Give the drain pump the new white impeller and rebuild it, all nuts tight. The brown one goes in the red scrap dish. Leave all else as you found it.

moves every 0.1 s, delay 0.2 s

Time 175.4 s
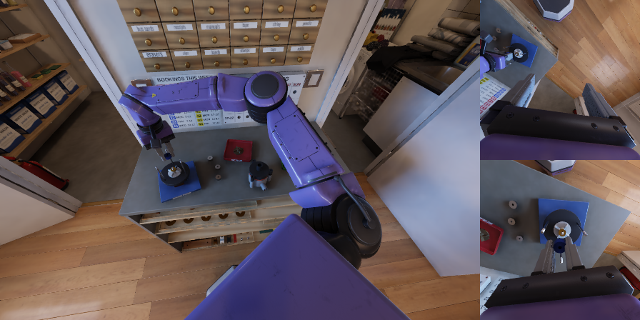C551 R432615351501600499424500435023e514549338 L389539300500600500423500436094e427513231 E460550

R502521501500499500500
R501511500
hold
hold
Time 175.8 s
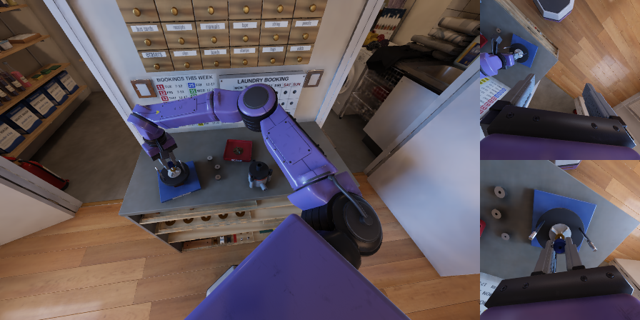C551 R430628352500600500430500429023e511555339 L389539300500600500423500436094e426513231 E460550

hold
R501501500
R501503500
R500506500
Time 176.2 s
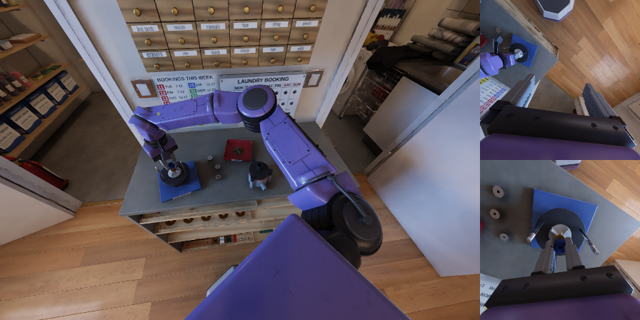C551 R431629352500600500430500429023e512556339 L389539300500600500423500436094e427513231 E460550

R500508499
R500507499
hold
hold
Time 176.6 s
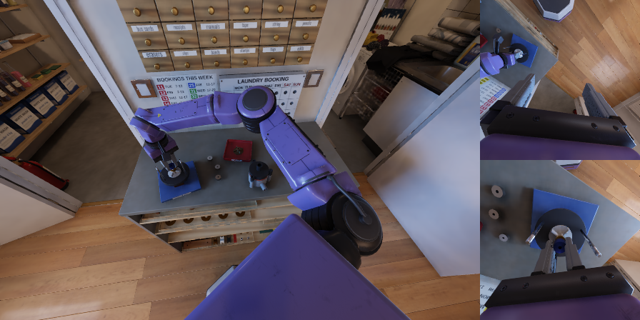C551 R431630352500600500430500429023e511556339 L389539300500600500423500436094e427513231 E460550

hold
R500502500500499500500
R500505500500502500500
R500505500500523500500
R500503500500548500500
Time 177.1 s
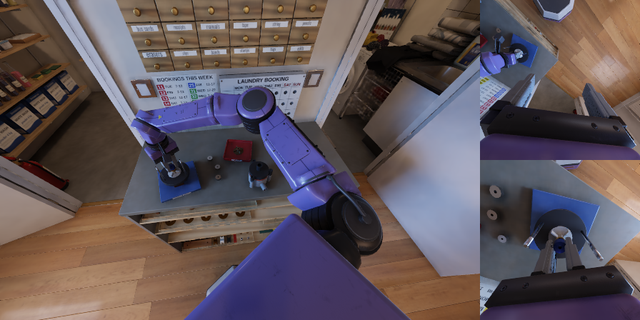C551 R431632352500600500430500428023e511557339 L389539300500600500423500436094e427513231 E460550

R500501500500567500500
R500501500500573500500
R500501500500574500500
R501501500500574500500
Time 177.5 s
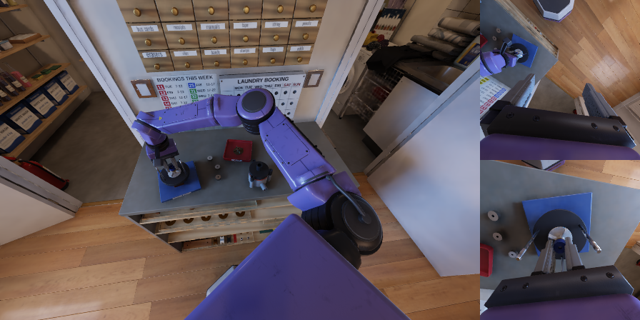C551 R431633352500600500406500465022e511558340 L389539300500600500423500436094e426513231 E460550

R501501500500574500500
R501501500500574500500
R501501500500574500500
R501501500500575500500
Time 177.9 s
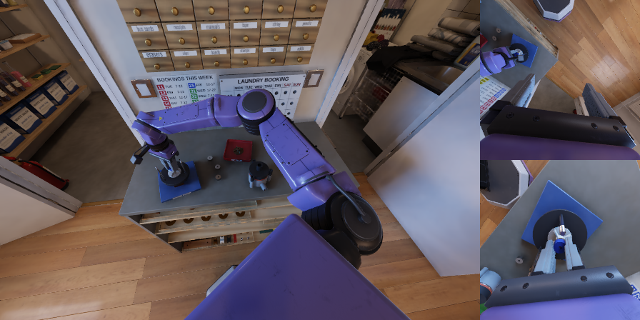C551 R431633352500600500414500551022e512558340 L389539300500600500423500436094e427513231 E460550

R501501500500575500500
R501501500500575500500
R501501500500574500500
R501501500500574500500
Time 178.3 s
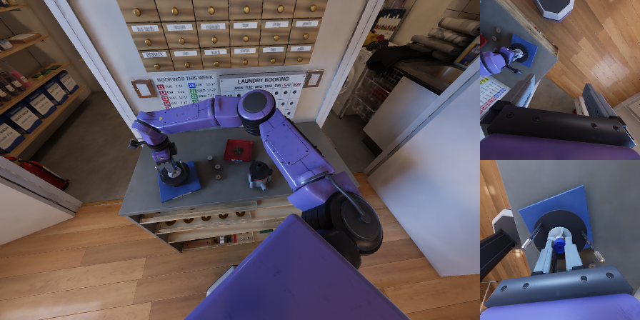C551 R431633352500600500486500599022e512559340 L389539300500600500423500436094e427513231 E460550

R501501500500574500500
R501501500500574500500
R501501499500574500500
R501501499500574500500
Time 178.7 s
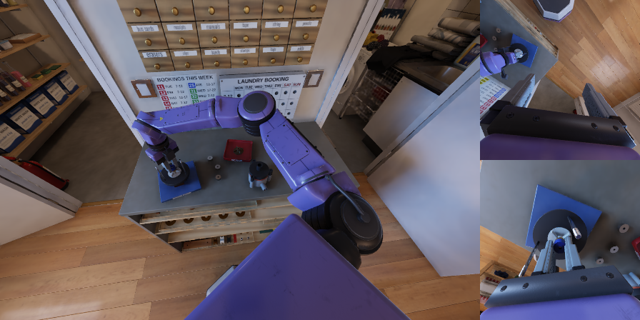C551 R431633352500600500568500573022e512560340 L389539300500600500423500436094e427513231 E460550

R501501499500574500500
R501501499500575500500
R500501499500575500500
R500501499500574501500
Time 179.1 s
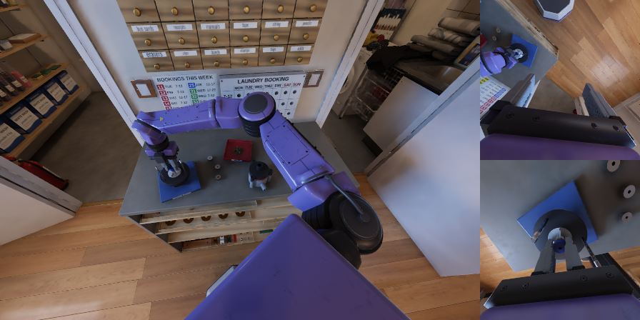C551 R431633352500600500600500493022e512561340 L389539300500600500423500436094e427513231 E460550

R500501500500574501500
R500501500500574500500
R500501500500574500500
R500501500500570500500
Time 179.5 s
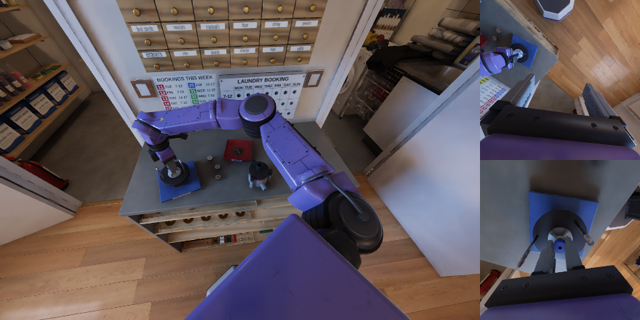C551 R431633352500600500557500418022e512562341 L389539300500600500423500436094e426513231 E460550

R500501500500550500500
R500501500500522500516
R500501500500483500500
R500501500500452500500
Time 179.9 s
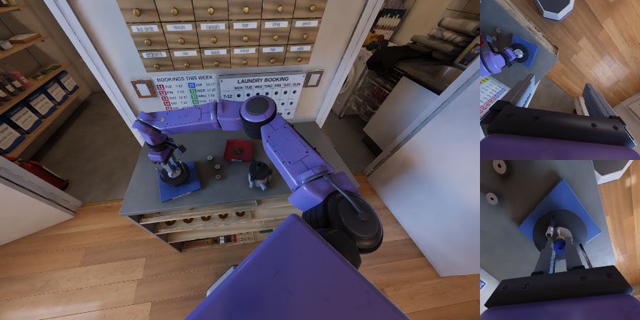C551 R431633352500600500478500402022e513563341 L389539300500600500423500436094e427513231 E460550

R500500500500432500500
R500499499500426500500
R500499499500426500500
R500500500500426500500
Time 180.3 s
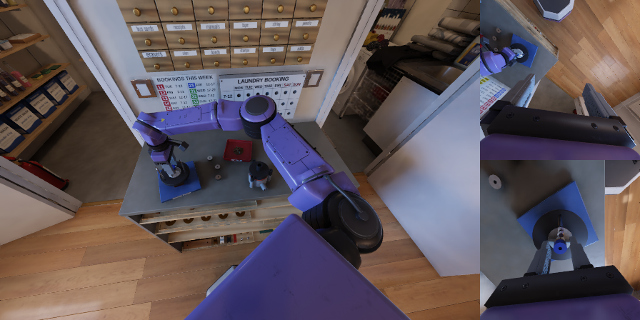C551 R431633352500600500517500401038e513563341 L389539300500600500423500436094e427513231 E460550

R500500500500426500500
R500500500500426500500
R500500500500426500500
R500500500500426500500
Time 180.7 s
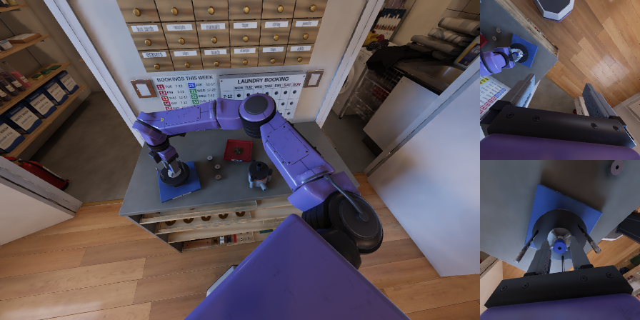C551 R431633352500600500587500451038e512562341 L389539300500600500423500436094e427513231 E460550

R500499500500426500500
R500499500500426500500
R500500500500426500500
R500500500500426500500
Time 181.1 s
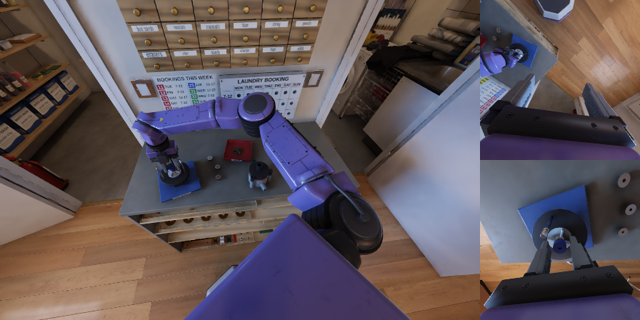C551 R431633352500600500593500538038e512561340 L389539300500600500423500436094e427513231 E460550

R500500500500426500500
R500500500500426500500
R500500500499426500500
R500500500499426500500
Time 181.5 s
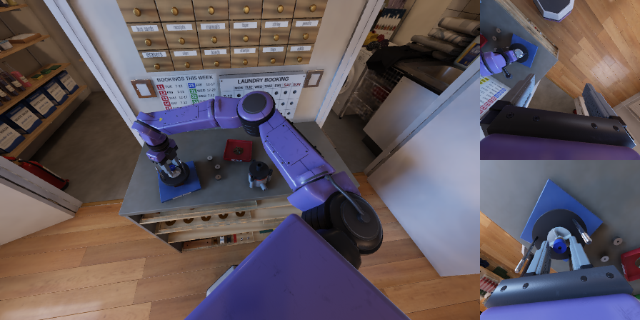C551 R431633352501600500529500596038e511560340 L389539300500600500423500436094e427513231 E460550

R500500500500426500500
R500500500500426500500
R501500500500426500500
R500499500500426500500
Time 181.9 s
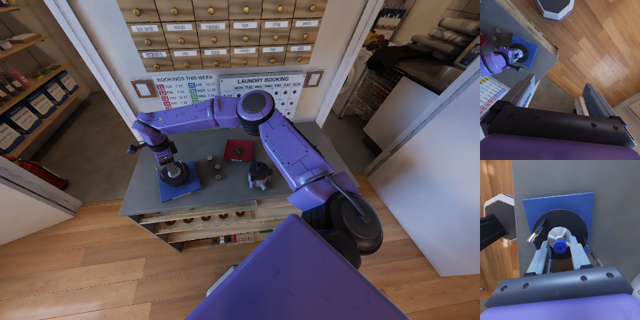C551 R431633352500600500444500583038e511559340 L389539300500600500423500436094e427513231 E460550

R500500500500426500500
R500500500500430500500
R500500500500451500500
R500500500500474500500
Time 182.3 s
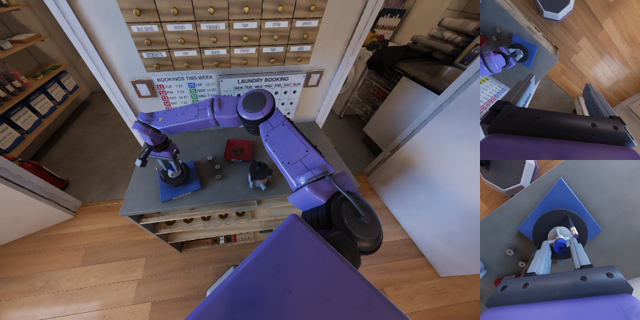C551 R431633352500600501400500508038e511558340 L389539300500600500423500436094e427513231 E460550

hold
hold
hold
R501500500500525500462
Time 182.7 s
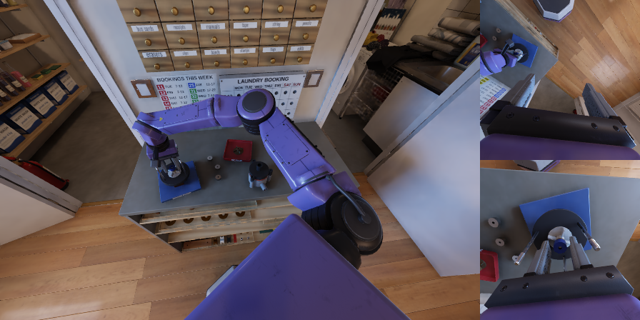C551 R431633352500600501407500464038e511558340 L389539300500600500423500436094e427513231 E460550

R501499499500550500500
R501499499499570500500
R501499499499574500500
R501499499500574500500
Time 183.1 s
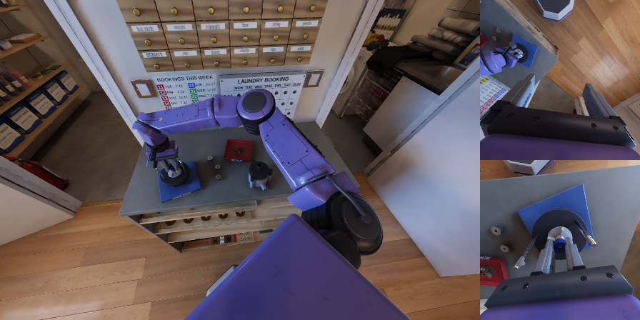C551 R431633352500600501401500487023e512558340 L389539300500600500423500436094e427513231 E460550

R501499499500574500500
R500499499500574500500
R500499500500574500500
R500499500500574500500
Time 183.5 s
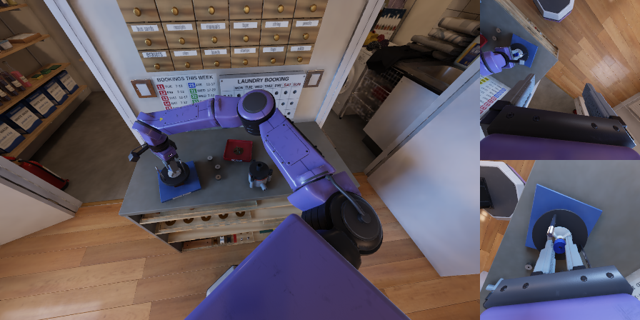C551 R431633352500600500428500569023e512559340 L389539300500600500423500436094e427513231 E460550

R500499500500574500500
R500499500500575500500
R500499500500575500500
R500499500500574500500
